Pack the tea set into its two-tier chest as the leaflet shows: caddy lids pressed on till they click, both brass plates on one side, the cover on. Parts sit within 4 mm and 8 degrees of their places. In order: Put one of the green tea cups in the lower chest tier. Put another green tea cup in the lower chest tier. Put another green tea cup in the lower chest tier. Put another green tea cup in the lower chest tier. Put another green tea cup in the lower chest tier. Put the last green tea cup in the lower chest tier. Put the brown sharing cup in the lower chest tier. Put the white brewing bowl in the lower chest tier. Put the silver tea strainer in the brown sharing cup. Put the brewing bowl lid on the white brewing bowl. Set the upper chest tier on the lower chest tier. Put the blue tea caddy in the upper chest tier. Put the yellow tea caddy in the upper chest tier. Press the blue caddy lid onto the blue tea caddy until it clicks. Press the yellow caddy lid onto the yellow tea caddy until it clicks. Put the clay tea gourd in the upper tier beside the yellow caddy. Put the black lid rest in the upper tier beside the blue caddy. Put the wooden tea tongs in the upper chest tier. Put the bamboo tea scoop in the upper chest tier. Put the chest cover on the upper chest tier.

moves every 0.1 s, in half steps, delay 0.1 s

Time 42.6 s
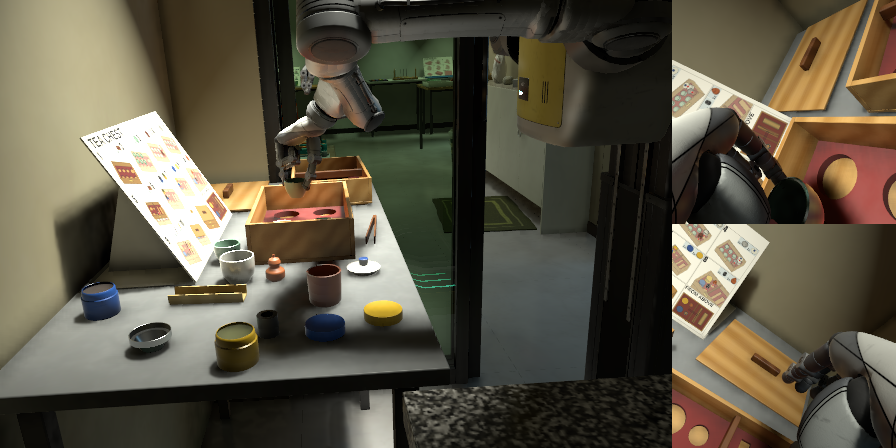C517 R496523617500600500400500498104t509490633i525612635m507613635r489613631e601432628 L474567538484598490581507441029t513482634i516421635m507451567r489453560e502490443

L483544483t501487498
L497526495t501487498
L501506498502500501500t501487498
L503498497t501487498
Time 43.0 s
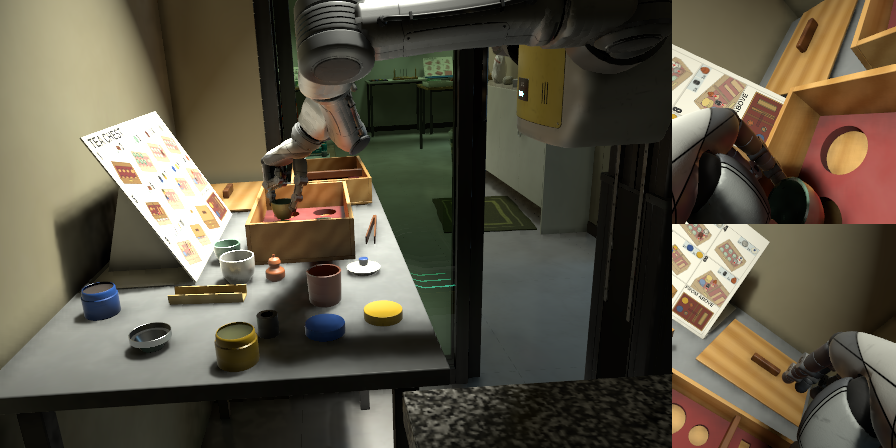C517 R496523617500600500400500498104t509490633i525612635m507613635r489613631e601432628 L469576533484598490579506439029t513482634i516421635m507451567r489453560e502496439

Lt501487498
L503500497t501487498
L501516498t501487498
L503530500t501487498
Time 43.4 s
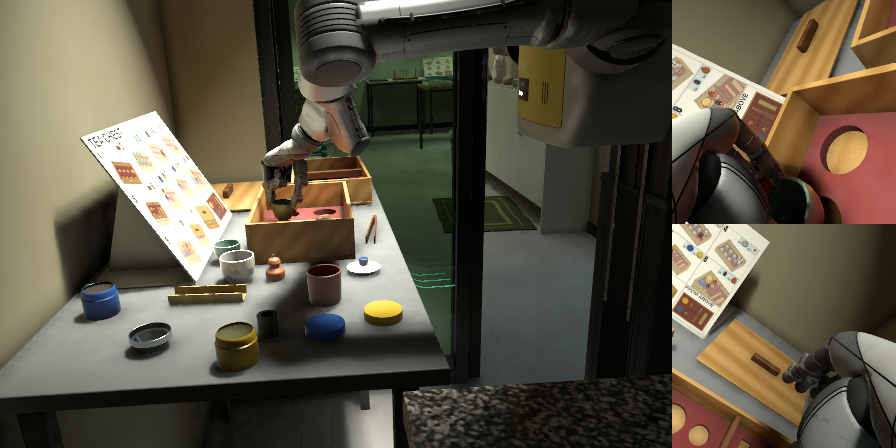C517 R497523617500600500400500498104t509490633i525612635m507613635r489613631e601432628 L469577533484598490579507439029t513482634i516421635m507451567r489453560e502496438

L504532498t501487498
L504524498t501487498
L503512497t501487498
Lt501487498
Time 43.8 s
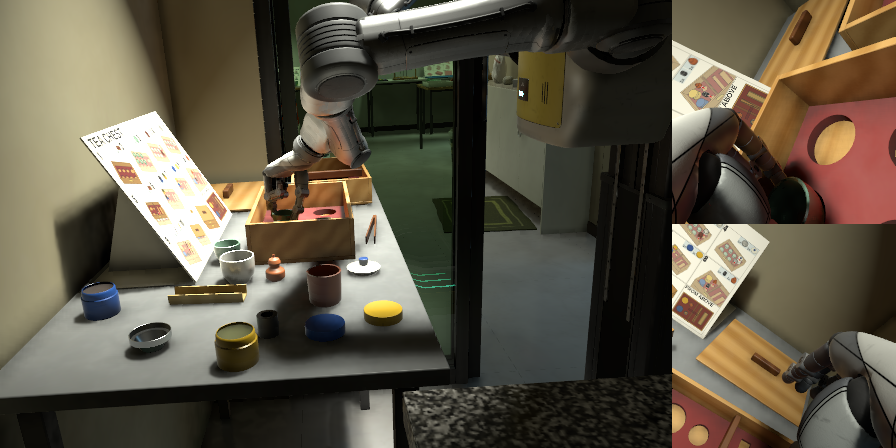C517 R496523617500600500400500498104t509490633i525612635m507613635r489613631e601432628 L469583533484598490579507439029t513482634i516421635m507451567r489453560e503502439

Lt501487498
Lt501487498
Lt500490499i501510499
L501500498t500497500i500503500
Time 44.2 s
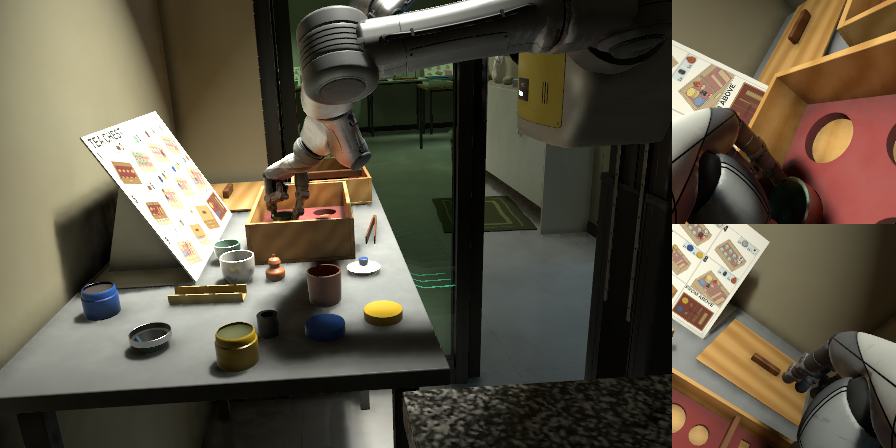C517 R497523617500600500400500498104t509490633i525612635m507613635r489613631e601432628 L469583533484598490579507439029t513482634i516421635m507451567r489453560e503502439

Lt500501500i500499500
hold
Lt500501500
Lt500501500i500499500
L501494498t499503500i500497500e499492507
L503472500t499504500i500496500e498476506
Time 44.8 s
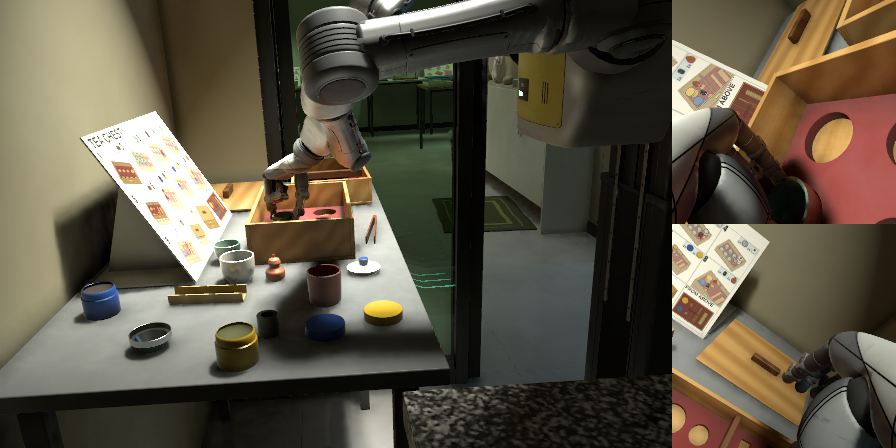C517 R496523617500600500400500498104t509490633i525612635m507613635r489613631e601432628 L469584533484598490579507439032t513484634i516419635m507451567r489453560e503503439

L503448497e497460495
L498430490500502500500t500501500i500497500m500501505r500502504e496450486
L490424481501504498500t500499500i500497500m500501506r500503507e497442476
L474438456502508494500t500501500i500495500m500500508r500503507e501446450
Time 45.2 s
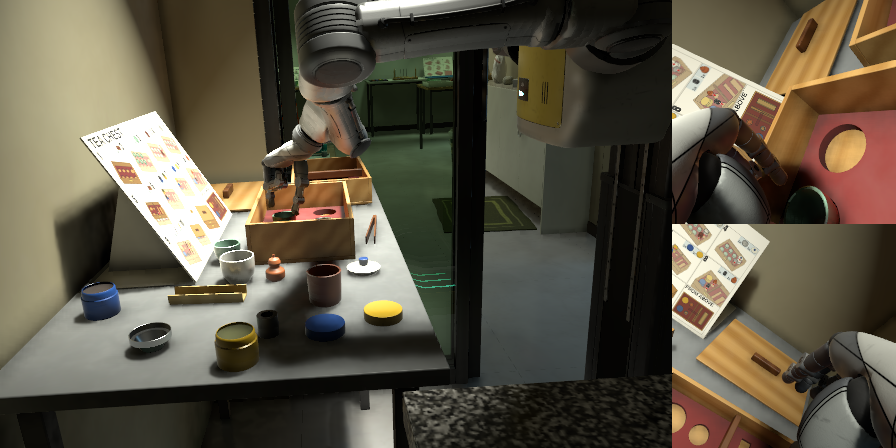C517 R497523617500600500400500498104t509490633i525612635m507613635r489613631e601432628 L469575533484598491579507439038t512487634i516415635m507452568r489454561e502495437

L457460431505514491500t500501500m500500507r500501506e506458426
L446480413505518488500m500500506r500500504e510470419
L441486403506518487500m500501504r500500503e514468420
L438490401506518487500e515458437
